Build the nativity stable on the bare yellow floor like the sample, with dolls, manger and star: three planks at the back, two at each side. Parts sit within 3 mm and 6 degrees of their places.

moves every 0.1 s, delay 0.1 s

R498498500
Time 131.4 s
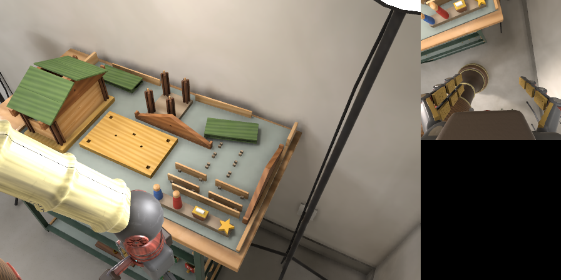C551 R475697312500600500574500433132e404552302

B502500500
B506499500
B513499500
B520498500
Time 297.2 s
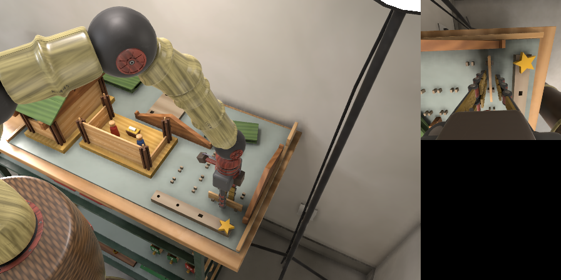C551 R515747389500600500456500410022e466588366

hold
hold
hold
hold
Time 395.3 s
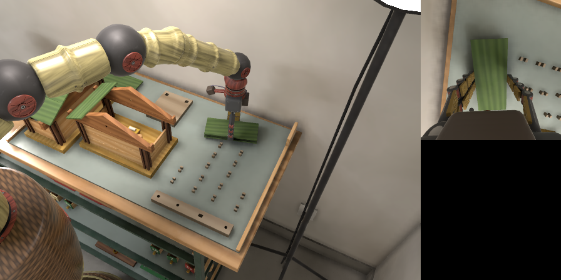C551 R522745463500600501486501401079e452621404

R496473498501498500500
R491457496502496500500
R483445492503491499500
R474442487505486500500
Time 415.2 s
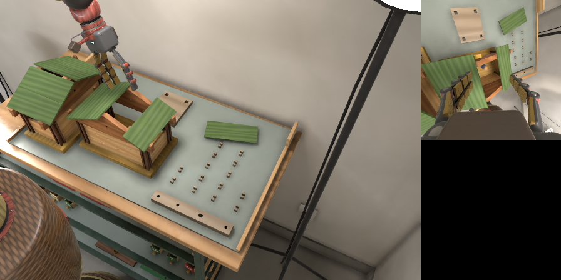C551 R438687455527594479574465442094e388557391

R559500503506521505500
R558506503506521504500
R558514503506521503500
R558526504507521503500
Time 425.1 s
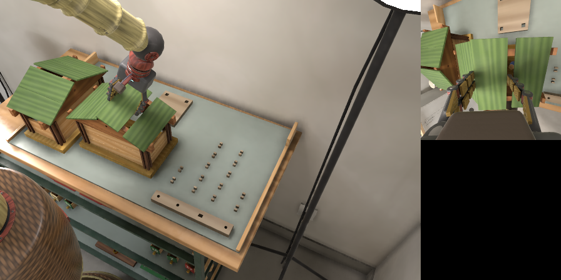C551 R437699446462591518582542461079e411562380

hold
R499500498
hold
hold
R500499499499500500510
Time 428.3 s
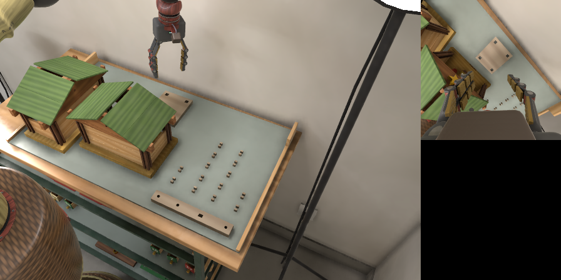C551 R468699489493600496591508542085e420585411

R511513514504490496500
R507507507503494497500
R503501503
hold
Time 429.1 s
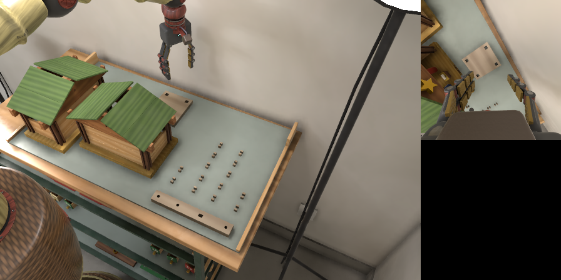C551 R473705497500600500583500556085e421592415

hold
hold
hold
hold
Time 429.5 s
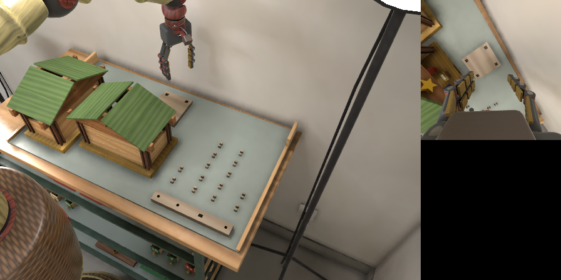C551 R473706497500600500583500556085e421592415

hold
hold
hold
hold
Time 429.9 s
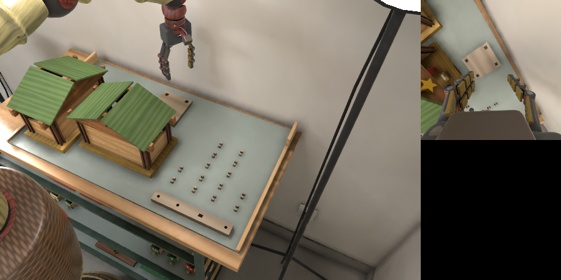C551 R473706497500600500583500556085e421592415

done
